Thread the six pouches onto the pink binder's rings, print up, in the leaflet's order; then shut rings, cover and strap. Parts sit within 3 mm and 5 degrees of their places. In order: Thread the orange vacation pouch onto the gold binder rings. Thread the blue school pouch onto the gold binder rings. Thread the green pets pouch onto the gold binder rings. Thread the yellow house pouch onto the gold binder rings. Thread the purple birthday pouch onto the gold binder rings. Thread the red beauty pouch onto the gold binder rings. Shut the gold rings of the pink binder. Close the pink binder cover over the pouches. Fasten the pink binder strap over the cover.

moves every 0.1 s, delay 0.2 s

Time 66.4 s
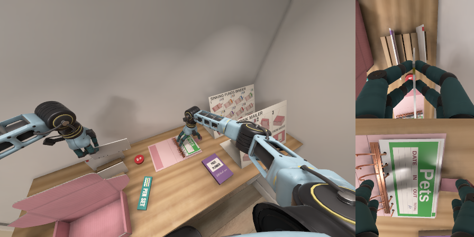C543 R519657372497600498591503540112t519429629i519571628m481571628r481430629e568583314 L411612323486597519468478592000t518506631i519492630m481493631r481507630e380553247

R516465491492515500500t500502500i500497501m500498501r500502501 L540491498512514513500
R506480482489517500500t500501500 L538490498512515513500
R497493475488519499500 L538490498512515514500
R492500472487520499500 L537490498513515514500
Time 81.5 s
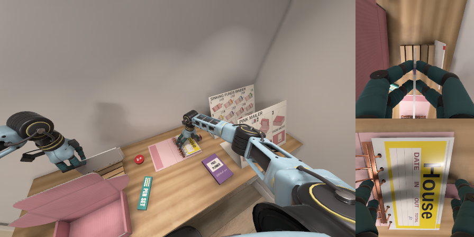C543 R517666372498600499591502542112t519429628i519571629m481570629r481429629e561588313 L401613311497600504455495589000t518507630i519493631m481493630r481507630e376553236

R513460503500501499500 L543499530514513512500
R521451506499503499500t500504503i500495503m500496503r500505503 L543498522514514513500
R526448504497507500500 L542495511514514513500
R525451500495510501500t500502501i500498501m500498501r500502501 L540492504514515514500
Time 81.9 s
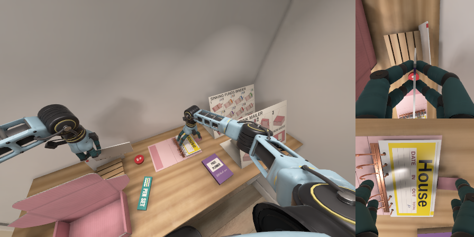C543 R520655372499600500591501541112t519430629i519570629m481570629r481430629e567583314 L414612321485597520470476592000t518507630i519493631m481493630r481507630e380552246

R516466490492514501500t500502501i500498501m500498501r500502501 L539490500513515514500e511491517
R505481482489517500500 L538490499513515514500
R496495475487520499500 L537490498513514514500
R491501471486521499500m500499500 L537490498513514514500
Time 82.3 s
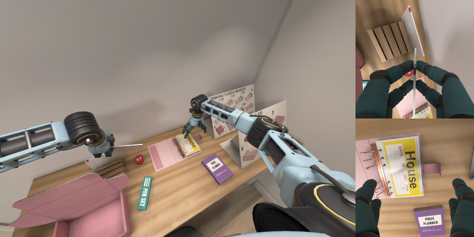C543 R525642371497600493596504527112t519433631i519567631m481567631r481433631e573579314 L427609323474589538491459591000t518507630i519493631m481493630r481507630e383549252

R490503470486521499500 L537490498512514514500
R490503469486520499500 L537490497512515514500
R491503469486520498500 L537490497512515514500
R490504469486520498500 L537491497513515514500
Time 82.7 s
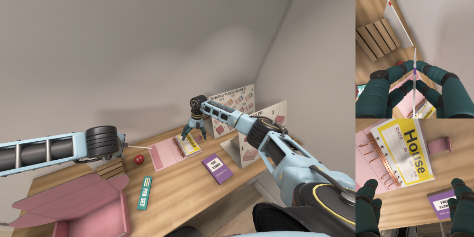C543 R522642361495598479600506503112t519434631i519566631m481566631r481434631e573581313 L439605323468578554513447584000t518507630i519493631m481493630r481507630e389547259

R490504469486520499500 L537491498513514514500
R490504469486520499500 L536491498512514513500
R490504469486520499500 L531492498510512511500
R490503470486520499500 L523493498508509509500
